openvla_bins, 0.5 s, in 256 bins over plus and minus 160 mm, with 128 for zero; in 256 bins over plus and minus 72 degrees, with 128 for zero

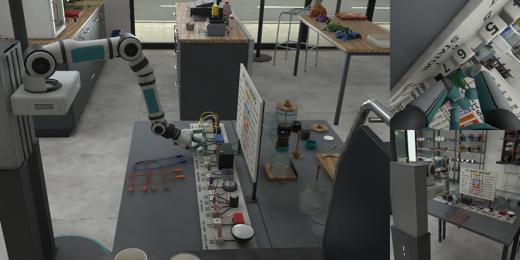R 50 88 2045, 86 43 27, 50 -73 -46, 38, tips 0 28 100, 14 2 142, 16 21 108, -16 21 108, -10 4 139. Base. Camera 1022, 2 -90 -44

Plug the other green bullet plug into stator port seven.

127 129 129 128 133 130 62 128 128 128 128 128 128 128 128 128 128 128 128 128 128 128 128 128 128
